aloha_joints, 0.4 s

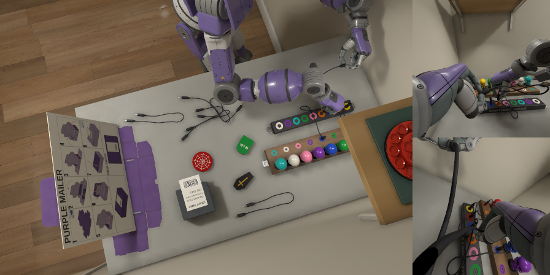R joints 42 21 -27 107 17 -75 11, 526 -114 74, 10 -6 -99, 93 35 7, 0, tips 15 38 125, 16 57 126, 7 45 63, -10 43 56. L joints 38 22 -18 111 60 -58 6, 489 14 169, 2 -65 -76, -84 40 -36, 0, tips 18 -35 107, 19 -55 108, 6 -46 62, -10 -43 56. Torso joints 468. Base. Camera 349 -693 1181, -12 20 -97, 83 56 1
[0.660, 0.380, -0.316, 1.932, 1.051, -1.005, 0.098, 0.00, 0.018, -0.035, 0.107, 0.019, -0.055, 0.108, 0.006, -0.046, 0.062, -0.010, -0.043, 0.056, 0.733, 0.372, -0.470, 1.867, 0.301, -1.304, 0.187, 0.00, 0.015, 0.038, 0.125, 0.016, 0.057, 0.126, 0.007, 0.045, 0.063, -0.010, 0.043, 0.056, 0.468, 0.000, 0.000, 0.000]

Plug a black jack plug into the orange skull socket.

[0.660, 0.380, -0.316, 1.932, 1.051, -1.005, 0.098, 0.00, 0.019, -0.045, 0.102, 0.021, -0.045, 0.101, 0.006, -0.046, 0.062, -0.010, -0.043, 0.057, 0.736, 0.376, -0.444, 1.839, 0.364, -1.292, 0.175, 0.00, 0.017, 0.056, 0.118, 0.019, 0.038, 0.119, 0.006, 0.045, 0.063, -0.010, 0.042, 0.056, 0.468, 0.000, 0.000, 0.000]
